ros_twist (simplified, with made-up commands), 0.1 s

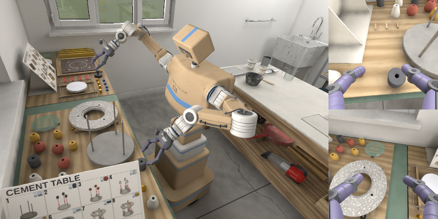R 510 -379 1107, 77 1 -64, 1 -100 0, 70, tips 0 -44 146, 0 43 146. L 495 275 917, 74 -13 -65, -17 -98 0, 64, tips 0 41 146, 0 -40 146. Base. Camera 805 804 1634, -48 -66 -59, -84 54 8

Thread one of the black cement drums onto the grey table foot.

right_twist: {linear: {x: 0.000, y: 0.000, z: 0.000}, angular: {x: 0.00, y: 0.00, z: 0.00}}
right_gripper: {position: 0.070}
right_thumb: {thumb_x: 0.000, thumb_y: 0.000, thumb_z: 0.000}
right_index: {index_x: 0.000, index_y: 0.000, index_z: 0.000}
left_twist: {linear: {x: -0.066, y: -0.081, z: -0.069}, angular: {x: -0.01, y: -0.05, z: -0.14}}
left_gripper: {position: 0.064}
left_thumb: {thumb_x: 0.000, thumb_y: 0.000, thumb_z: 0.000}
left_index: {index_x: 0.000, index_y: 0.000, index_z: 0.000}
cmd_vel: {linear: {x: 0.000, y: 0.000}, angular: {z: 0.00}}
